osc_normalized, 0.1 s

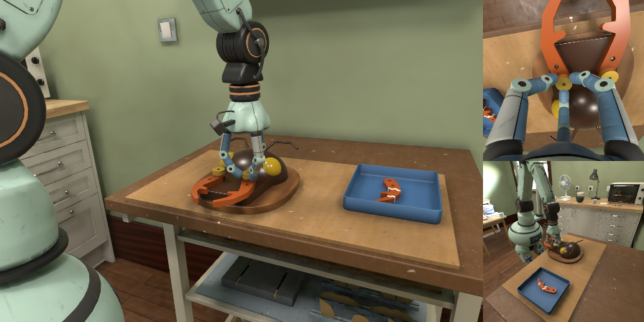R 374 -94 79, 0 0 -100, 55 83 0, 21, tips 0 -18 146, 17 9 146, -16 10 146. Base. Camera -185 -430 331, 80 50 -33, 52 -85 -5

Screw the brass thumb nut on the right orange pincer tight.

[0.000, 0.000, 0.000, -0.001, 0.001, -0.339, 0.91, 0.000, 0.000, 0.000, 0.000, 0.000, 0.000, 0.000, 0.000, 0.000, 0.000, 0.000, 0.000]
